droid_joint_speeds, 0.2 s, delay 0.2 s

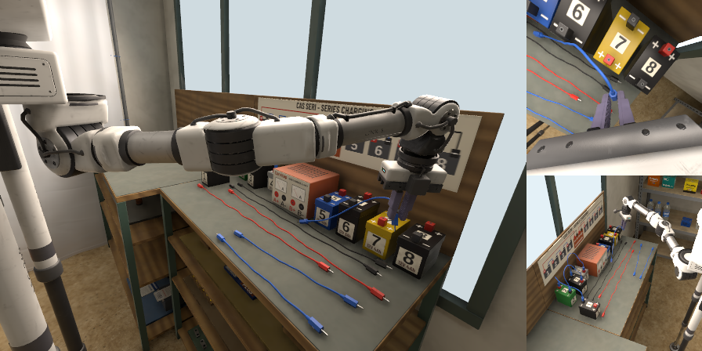R joints 60 96 -83 37 96 -96 -69, 787 -438 155, 10 11 -99, 74 -68 0, 14. Torso joints 658. Base. Camera 236 -636 410, 59 74 -33, 79 -61 4

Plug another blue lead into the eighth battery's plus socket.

[-0.31, 0.00, 0.22, -0.79, 0.10, 0.25, 0.09, 1.00, 0.000, 0.000, 0.000, 0.00]
